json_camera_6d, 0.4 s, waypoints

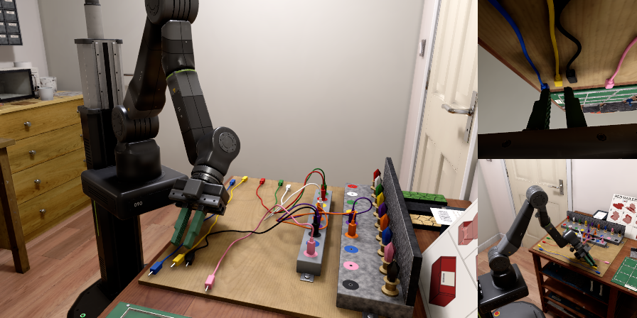R -109 157 706, -29 83 -48, 93 12 -36, 17. Camera 407, 0 -95 -30
{"arm": {"position": [-0.109, 0.157, 0.706], "rotation": [0.240, 0.548, 0.801, 0.926, 0.118, -0.358], "gripper": 0.017}}

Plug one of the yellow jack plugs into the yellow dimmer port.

{"arm": {"position": [-0.118, 0.171, 0.685], "rotation": [0.246, 0.552, 0.797, 0.924, 0.115, -0.365], "gripper": 0.017}}
